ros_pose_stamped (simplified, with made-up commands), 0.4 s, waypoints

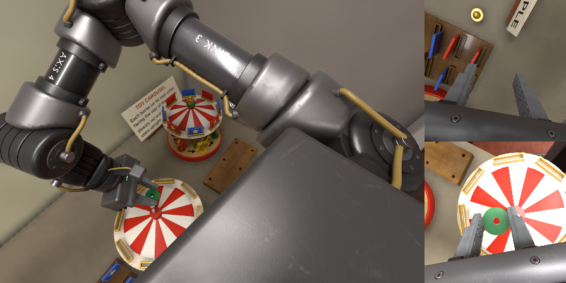R 345 -74 288, -26 -35 -90, -78 62 -1, 33. L 350 300 182, 0 0 -100, 91 41 0, 51. Base. Camera 102 -52 762, 43 -43 -80, -71 -71 0
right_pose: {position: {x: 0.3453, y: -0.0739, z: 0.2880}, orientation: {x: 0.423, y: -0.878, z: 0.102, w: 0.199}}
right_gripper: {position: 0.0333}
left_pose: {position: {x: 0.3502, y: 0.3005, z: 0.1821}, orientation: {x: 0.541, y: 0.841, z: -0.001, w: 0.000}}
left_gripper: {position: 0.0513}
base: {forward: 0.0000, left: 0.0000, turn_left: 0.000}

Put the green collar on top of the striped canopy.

right_pose: {position: {x: 0.3224, y: -0.0541, z: 0.2766}, orientation: {x: 0.417, y: -0.881, z: 0.097, w: 0.202}}
right_gripper: {position: 0.0273}
left_pose: {position: {x: 0.3505, y: 0.3005, z: 0.1821}, orientation: {x: 0.541, y: 0.841, z: -0.001, w: 0.000}}
base: {forward: 0.0001, left: 0.0000, turn_left: 0.000}
